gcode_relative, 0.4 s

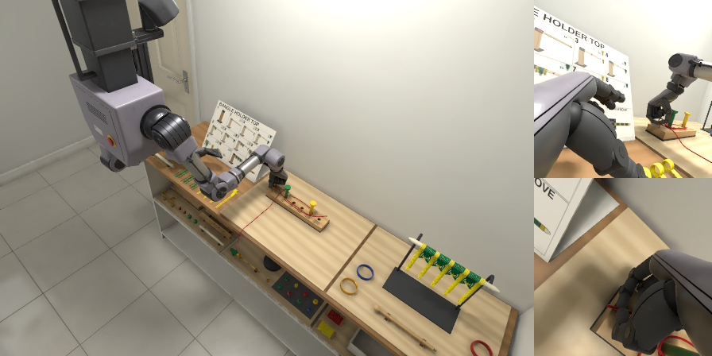R 506 -324 851, -34 -4 -94, 93 10 -34, 0, tips 16 37 109, 21 50 110, 5 44 69, -11 40 63, -27 38 57. L 379 -13 897, 3 -93 -36, -86 15 -48, 96, tips 15 12 123, 26 -105 124, 5 -106 125, -16 -106 122, -40 -102 103. Base. Camera -446 -991 2012, 58 43 -69, 65 -76 7

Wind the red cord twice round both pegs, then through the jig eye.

T1 G91 G1 X0.0 Y0.0 Z0.0 A0.0 B0.0 C0.0 S0.5
T1 M100 (middle) 0.0 0.3 -3.0
T1 M100 (ring) -0.1 0.5 -2.7
T1 M100 (little) -0.1 0.0 -2.6
